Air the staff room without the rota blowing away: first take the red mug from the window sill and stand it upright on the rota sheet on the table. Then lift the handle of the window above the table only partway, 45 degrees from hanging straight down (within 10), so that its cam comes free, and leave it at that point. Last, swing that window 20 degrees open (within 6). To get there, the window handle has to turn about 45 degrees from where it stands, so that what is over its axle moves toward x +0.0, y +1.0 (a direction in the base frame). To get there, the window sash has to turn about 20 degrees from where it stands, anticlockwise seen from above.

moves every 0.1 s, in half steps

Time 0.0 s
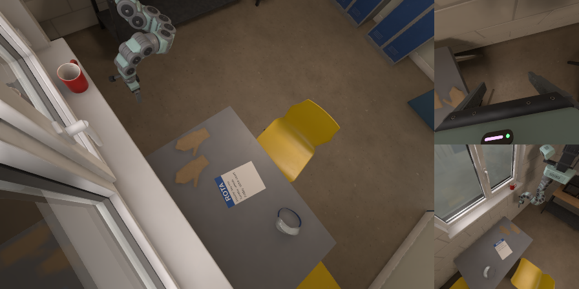C569 R441801415500600500440500580110e482730451

hold
R500496500
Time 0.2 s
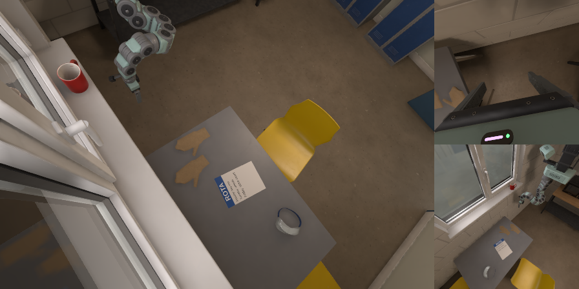C569 R441801415500600500440500580110e482730451

R500484500e500484500
R500468500e500466500
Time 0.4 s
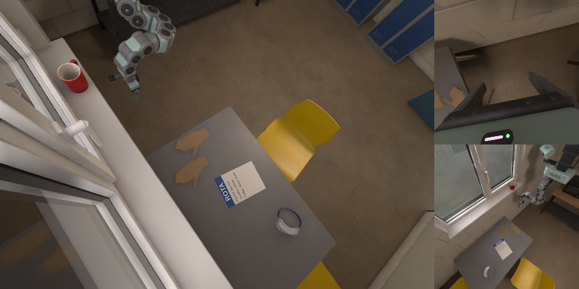C569 R441799415500600500440500580110e482729451

R500454500e500456500
R500446500e502454498
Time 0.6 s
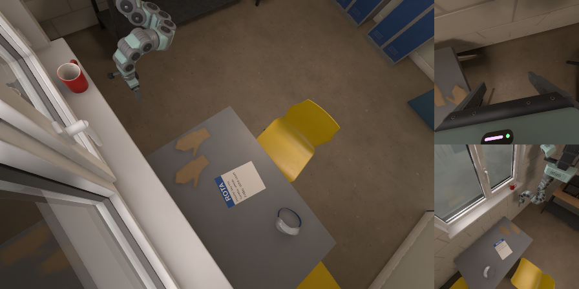C569 R441793415500600500440500580110e482724451

R500450500e502456498
R500460500e500460498
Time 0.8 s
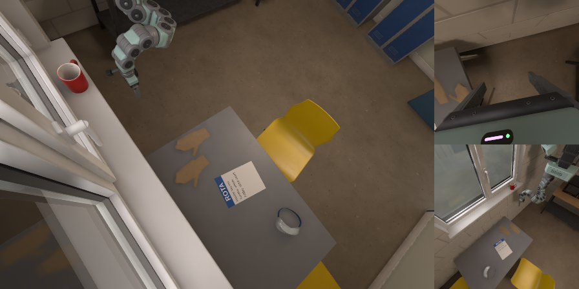C569 R441788415500600500440500580110e482719450

R500464500e498462500
R500458500e500458500
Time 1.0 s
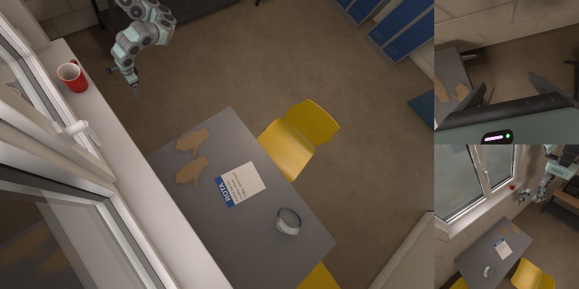C569 R441784415500600500440500580110e482715450

R498456500e500458500
R500460500e500460500
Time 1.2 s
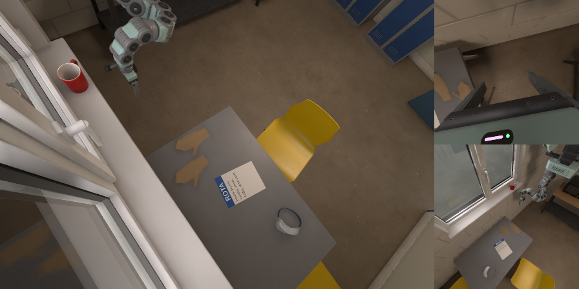C569 R441779415500600500440500580110e482711450

R500464500e500462500
R500470500e498464502
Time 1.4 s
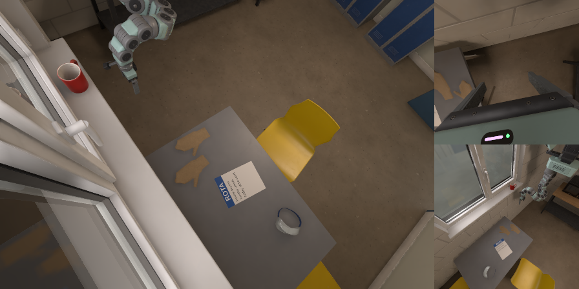C569 R441776415500600500440500580110e482706450

Re498476506
R500496500
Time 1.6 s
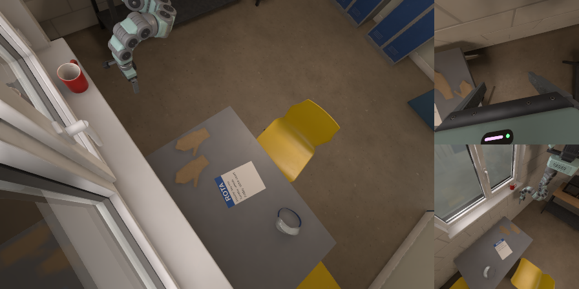C569 R441775415500600500440500580110e482704451

hold
hold
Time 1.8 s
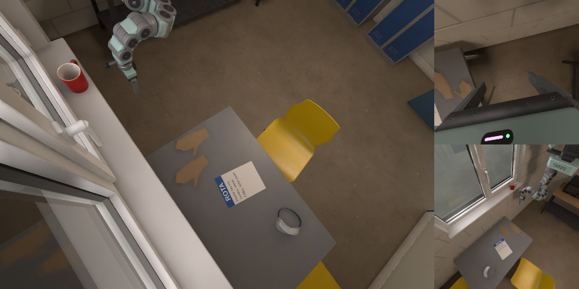C569 R441775415500600500440500580110e482704451

hold
hold
B498494500
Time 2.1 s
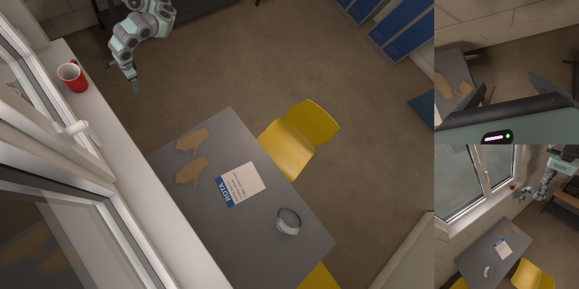C569 R441774415500600500440500580110e482703451

B494481500
B489467500
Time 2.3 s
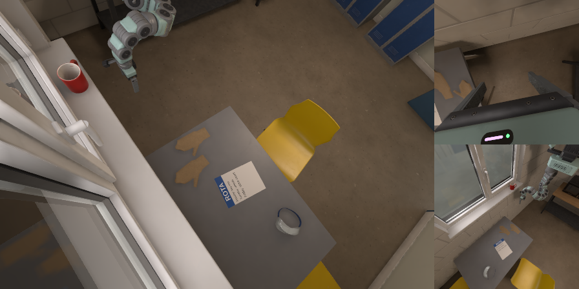C569 R440774418500600500440500580110e481703454

B485455500
B483448501
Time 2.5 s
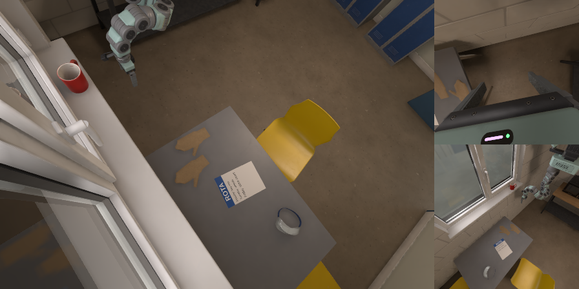C569 R438774425500600500440500580110e478703463

B482447501
B483451500
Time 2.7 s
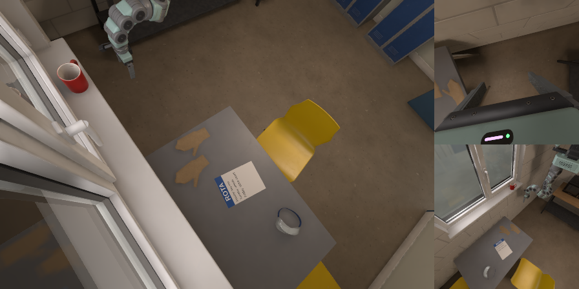C569 R433774440500600500440500580110e474703475

B486460500
B491473500
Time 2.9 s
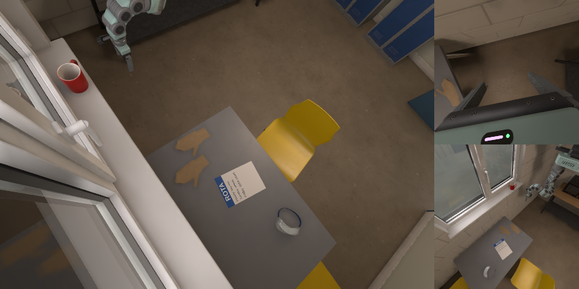C569 R430775449500600500440500580110e471703485

B496488500
hold
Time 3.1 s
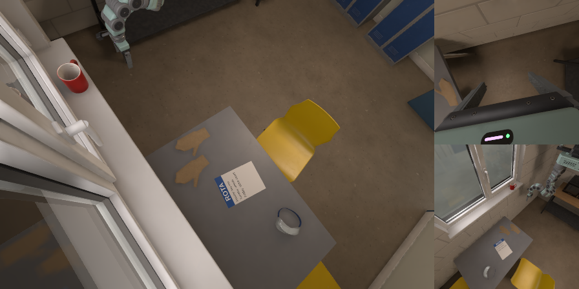C569 R429775453500600500440500580110e470703489

hold
hold
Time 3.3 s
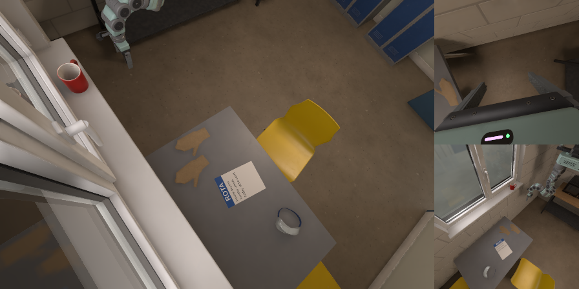C569 R429774452500600500440500580110e470703488

hold
hold
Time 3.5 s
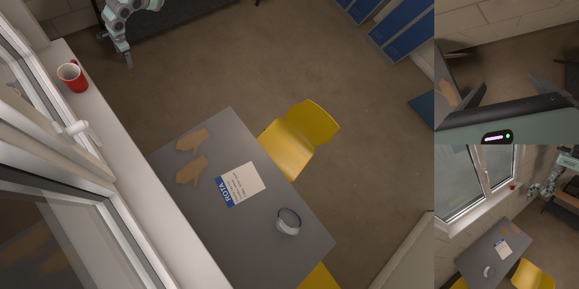C569 R429774452500600500440500580110e470703488

R496484482496496504494
R492464462490494508500e506502490
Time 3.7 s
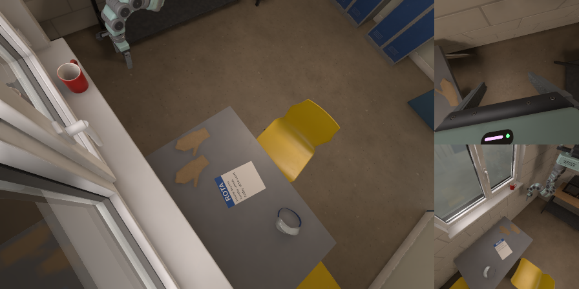C569 R429772449498600498439500579110e470703487

R490444440484490514500
R486430430480488518500
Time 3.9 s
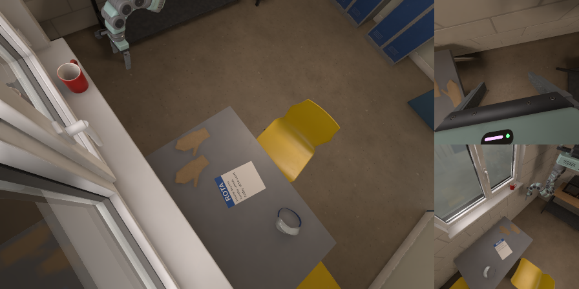C569 R428768445495600494437502577110e471703486

R490414420478484520500
R492406420476484522500e532452488
